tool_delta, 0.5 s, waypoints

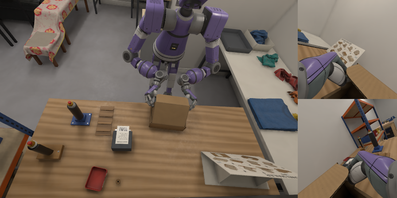R 127 787 451, 26 39 -89, -92 -18 -35, 0, tips 19 40 124, 23 56 127, 5 51 124, -12 48 120. L 358 787 437, -36 38 -85, -87 20 45, 0, tips 18 -39 123, 18 -54 126, 3 -49 126, -11 -45 120. Base. Camera 937, 10 84 53, 99 -12 0

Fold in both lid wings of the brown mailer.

R496498503502498500501t499525488i496477491m500495497r500500500 L497503503497498499506t500505500i500493500m498494500r500494500 B500500500
